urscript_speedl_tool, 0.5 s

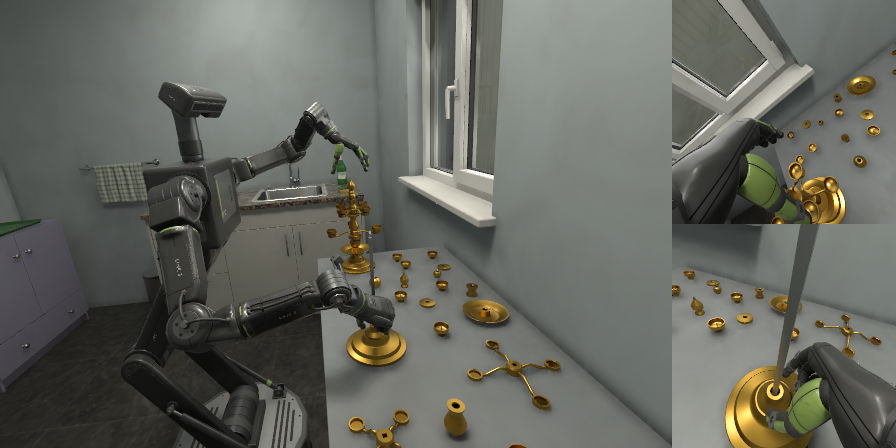R 61 495 743, -5 89 46, 100 1 9, 31, tips 15 16 124, 15 79 125, 6 44 74, -10 40 64, -22 40 58. L 37 149 1181, 0 100 0, -100 0 -5, 96, tips 15 12 123, 21 -106 124, 4 -106 125, -13 -107 122, -28 -104 102. Base. Camera 572, -2 28 96, 100 8 0

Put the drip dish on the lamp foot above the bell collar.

speedl(in_tool([-0.034, -0.063, -0.158, -0.19, -0.01, 0.37]), a=5) # right
rq_move(173) # right
set_thumb([0.000, 0.000, 0.000]) # right
set_index([0.000, 0.000, 0.000]) # right
set_middle([0.000, 0.000, 0.000]) # right
set_ring([0.000, 0.000, 0.002]) # right
set_little([0.001, -0.003, 0.003]) # right
speedl(in_tool([0.000, 0.001, 0.000, 0.00, 0.00, 0.00]), a=5) # left
rq_move(0) # left
set_thumb([0.000, 0.000, 0.000]) # left
set_index([0.000, 0.000, 0.000]) # left
set_middle([0.000, 0.000, 0.000]) # left
set_ring([0.000, 0.000, 0.000]) # left
set_little([0.000, 0.000, 0.000]) # left
set_base([0.000, 0.000, 0.000])
